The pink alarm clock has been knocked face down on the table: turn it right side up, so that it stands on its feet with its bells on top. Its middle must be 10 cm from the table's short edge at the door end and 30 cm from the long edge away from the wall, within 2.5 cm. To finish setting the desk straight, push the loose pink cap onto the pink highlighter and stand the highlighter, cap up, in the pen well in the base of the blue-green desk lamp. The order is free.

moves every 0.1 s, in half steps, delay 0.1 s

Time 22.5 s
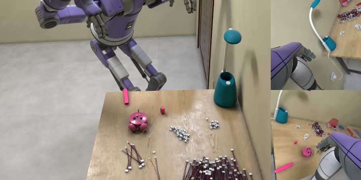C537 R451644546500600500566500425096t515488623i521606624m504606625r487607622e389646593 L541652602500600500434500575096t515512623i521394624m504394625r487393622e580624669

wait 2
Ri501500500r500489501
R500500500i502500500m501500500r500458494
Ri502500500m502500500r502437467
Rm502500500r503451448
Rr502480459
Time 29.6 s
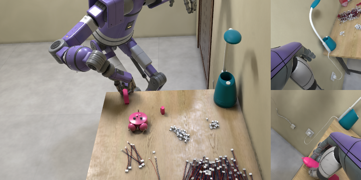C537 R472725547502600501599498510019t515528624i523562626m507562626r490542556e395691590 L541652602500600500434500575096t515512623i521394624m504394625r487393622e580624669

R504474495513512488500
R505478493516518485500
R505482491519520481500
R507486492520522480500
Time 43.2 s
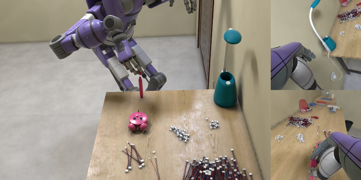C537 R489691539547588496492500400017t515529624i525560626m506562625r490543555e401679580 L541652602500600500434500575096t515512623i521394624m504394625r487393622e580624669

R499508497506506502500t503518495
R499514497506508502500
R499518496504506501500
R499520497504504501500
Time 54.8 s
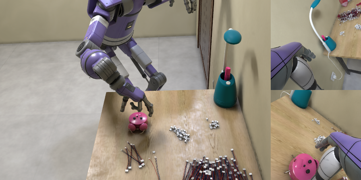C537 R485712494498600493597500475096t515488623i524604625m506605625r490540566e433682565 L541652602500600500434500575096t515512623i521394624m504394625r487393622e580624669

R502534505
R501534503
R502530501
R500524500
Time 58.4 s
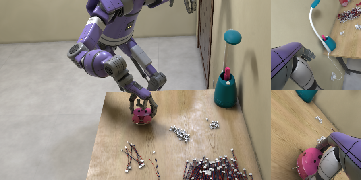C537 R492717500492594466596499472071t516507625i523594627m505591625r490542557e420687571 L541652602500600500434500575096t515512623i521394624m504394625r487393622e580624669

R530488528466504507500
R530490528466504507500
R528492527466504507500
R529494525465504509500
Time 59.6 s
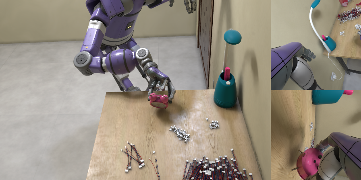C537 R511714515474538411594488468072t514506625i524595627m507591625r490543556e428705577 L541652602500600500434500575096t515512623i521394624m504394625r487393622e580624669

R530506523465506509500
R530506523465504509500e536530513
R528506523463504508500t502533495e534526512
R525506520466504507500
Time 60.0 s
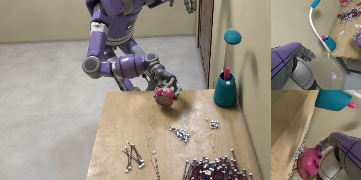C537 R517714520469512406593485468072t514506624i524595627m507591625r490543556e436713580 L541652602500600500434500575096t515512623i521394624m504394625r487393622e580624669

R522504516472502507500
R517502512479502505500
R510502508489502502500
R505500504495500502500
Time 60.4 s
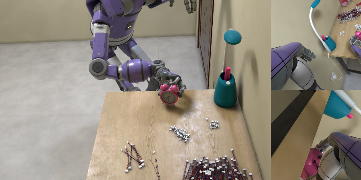C537 R521714523467493406593483469072t514506624i524595628m507591625r490543556e440716582 L541652602500600500434500575096t515512623i521394624m504394625r487393622e580624669

R500498500497500501500
hold
hold
R500500500
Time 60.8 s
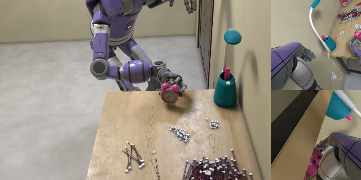C537 R522714524467491406593483469072t514506624i524595628m507591625r490543556e440716582 L541652602500600500434500575096t515512623i521394624m504394625r487393622e580624669

hold
hold
hold
Rt503534495
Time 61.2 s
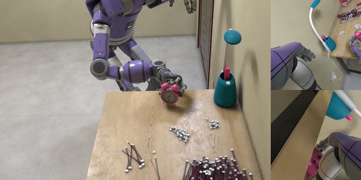C537 R522714523467491406593483469072t514506624i524595628m507591625r490543556e440716582 L541652602500600500434500575096t515512623i521394624m504394625r487393622e580624669

hold
hold
hold
hold
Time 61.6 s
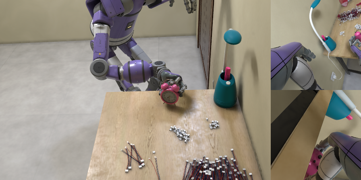C537 R522714524467491406593483469072t516506625i524595627m507591626r490543556e440716582 L541652602500600500434500575096t515512623i521394624m504394625r487393622e580624669

hold
hold
hold
hold
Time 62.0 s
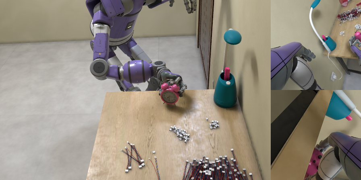C537 R522714524467491406593483469072t516506625i524595627m507591626r490543556e440716582 L541652602500600500434500575096t515512623i521394624m504394625r487393622e580624669

R500502500t500534495i499490501m499479497
R498506499
R497512501498500499500
R497514501
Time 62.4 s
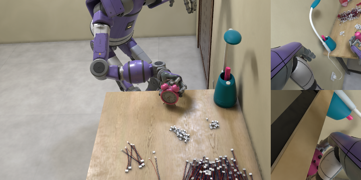C537 R521715523467491406593482469071t516506625i523593627m506591626r490543556e440717583 L541652602500600500434500575096t515512623i521394624m504394625r487393622e580624669

R499514502498500499500
R498514499
R498510499
R500504500
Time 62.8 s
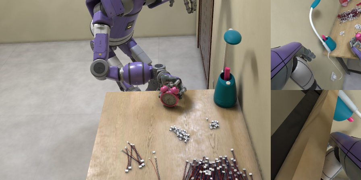C537 R521718524467490406593482469071t516506625i523593627m506591626r490543556e440718583 L541652602500600500434500575096t515512623i521394624m504394625r487393622e580624669

hold
hold
hold
hold
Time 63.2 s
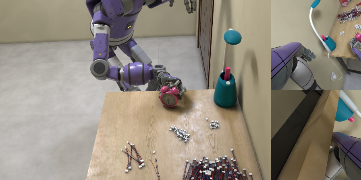C537 R521719524467490406593482469071t515506625i523593627m506591626r490543556e440718584 L541652602500600500434500575096t515512623i521394624m504394625r487393622e580624669

R500502500t500524498i500494501m501485498
Rt500507500i500498500m500495500
Rt500499500i500501500m500501500
Rt500499500i500501500m500501500
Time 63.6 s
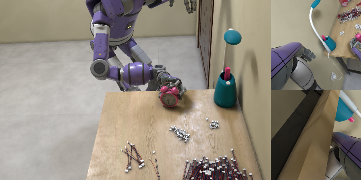C537 R521719524467490406593482469073t515505625i523594627m506592626r490543556e440718584 L541652602500600500434500575096t515512623i521394624m504394625r487393622e580624669

Rt500499500i500502500m500502500
Rt500499500i500502500m500502500
Rt500493500i500504499m500506500r500499502
Rt500484498i500506498m500511500r500498506
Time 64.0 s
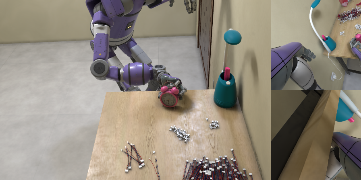C537 R521719524467490406593482469078t515502624i523597627m506594626r490543556e440718584 L541652602500600500434500575096t515512623i521394624m504394625r487393622e580624669

Ri500508498m500511500r500497507
Rr500498506
Rt500498500r500499504
Rr500500503
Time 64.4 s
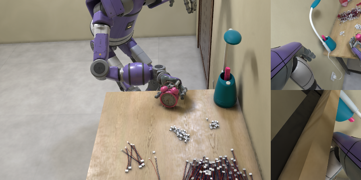C537 R521719524467490406593482469096t515487623i523605625m506606626r490540563e440718584 L541652602500600500434500575096t515512623i521394624m504394625r487393622e580624669

hold
hold
R501500503
R504498508
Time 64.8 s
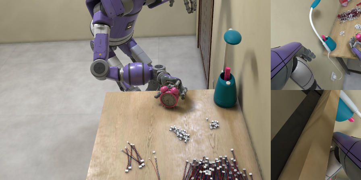C537 R521719524467490406593482469096t515488623i523605624m506606626r490540566e440718584 L541652602500600500434500575096t515512623i521394624m504394625r487393622e580624669

R507498517
R510496531
R516488544
R520470552e519506505
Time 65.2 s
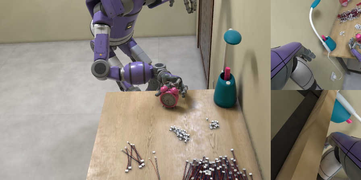C537 R523718529467490406593482469096t515488623i523605624m506606626r490540566e442720585 L541652602500600500434500575096t515512623i521394624m504394625r487393622e580624669

R520454556e523502502
R518444551e525502501
R517440542e526502499
R513452530e522500497
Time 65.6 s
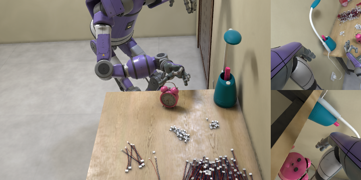C537 R527708540467491406593482469096t515488623i523605624m506606626r490540566e447720585 L541652602500600500434500575096t515512623i521394624m504394625r487393622e580624669

R506470519
R504486508m501500500
hold
R500500500
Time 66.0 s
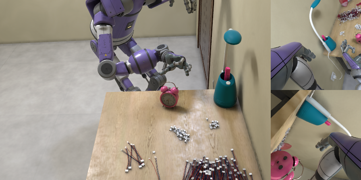C537 R528702544467490406593482469096t515488623i523605624m506606626r490540566e449720585 L541652602500600500434500575096t515512623i521394624m504394625r487393622e580624669

hold
hold
hold
hold
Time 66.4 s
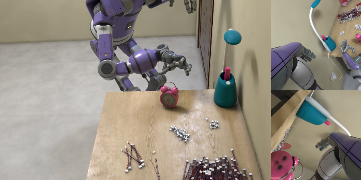C537 R528702544467490406593482469096t515488623i523605624m507606626r490540566e449720585 L541652602500600500434500575096t515512623i521394624m504394625r487393622e580624669

hold
hold
hold
hold
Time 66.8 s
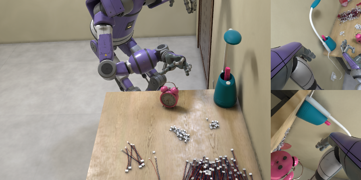C537 R528702544467490406593482469096t515488623i523605624m507606626r490540566e449720585 L541652602500600500434500575096t515512623i521394624m504394625r487393622e580624669

hold
hold
hold
hold
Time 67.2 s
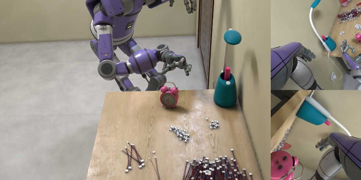C537 R528702544467490406593482469096t515488623i523605624m507606626r490540566e449720585 L541652602500600500434500575096t515512623i521394624m504394625r487393622e580624669

hold
hold
hold
hold
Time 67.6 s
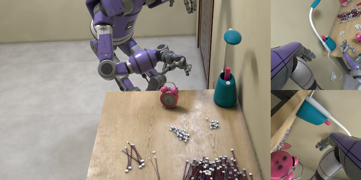C537 R528702544467490406593482469096t515488623i523605624m507606626r490540566e449720585 L541652602500600500434500575096t515512623i521394624m504394625r487393622e580624669

done
